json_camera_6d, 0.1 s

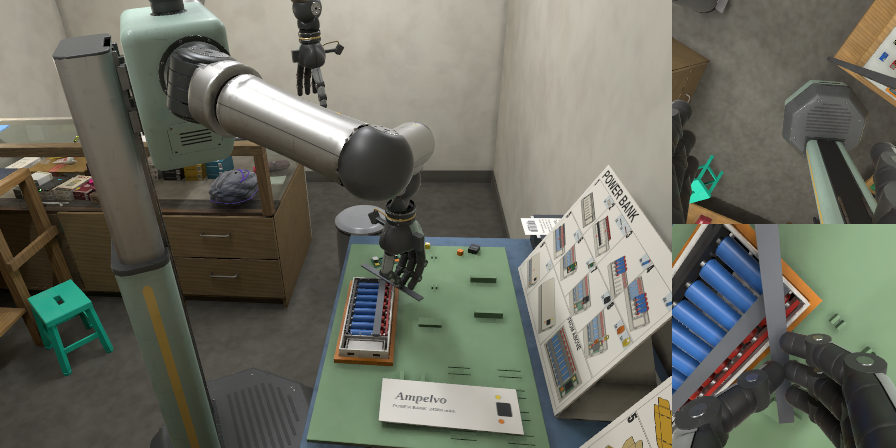R 137 117 1114, 7 86 51, 77 -37 52, 0, tips 0 -8 144, 23 6 146, 0 6 146, -23 7 146. L -59 -362 1498, 7 86 50, 34 45 -83, 126, tips 0 76 145, 23 -74 147, 0 -74 147, -23 -74 147. Base. Camera 735, -7 -86 -50
{"right": {"position": [0.137, 0.117, 1.114], "rotation": [-0.632, -0.358, 0.687, 0.772, -0.367, 0.519], "gripper": 0.000, "thumb": [0.000, -0.008, 0.144], "index": [0.023, 0.006, 0.146], "middle": [0.000, 0.006, 0.146], "ring": [-0.023, 0.007, 0.146]}, "left": {"position": [-0.059, -0.362, 1.498], "rotation": [0.939, -0.224, 0.260, 0.337, 0.451, -0.826], "gripper": 0.126, "thumb": [0.000, 0.076, 0.145], "index": [0.023, -0.074, 0.147], "middle": [0.000, -0.074, 0.147], "ring": [-0.023, -0.074, 0.147]}, "base": [0.000, 0.000, 0.000]}

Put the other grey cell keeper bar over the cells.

{"right": {"position": [0.125, 0.116, 1.112], "rotation": [-0.845, -0.224, 0.486, 0.531, -0.459, 0.712], "gripper": 0.000, "thumb": [0.000, 0.005, 0.137], "index": [0.023, -0.001, 0.143], "middle": [0.000, -0.001, 0.143], "ring": [-0.023, 0.000, 0.143]}, "left": {"position": [-0.060, -0.362, 1.498], "rotation": [0.939, -0.224, 0.260, 0.337, 0.451, -0.826], "gripper": 0.126, "thumb": [0.000, 0.076, 0.145], "index": [0.023, -0.074, 0.147], "middle": [0.000, -0.074, 0.147], "ring": [-0.023, -0.074, 0.147]}, "base": [0.000, 0.000, 0.001]}
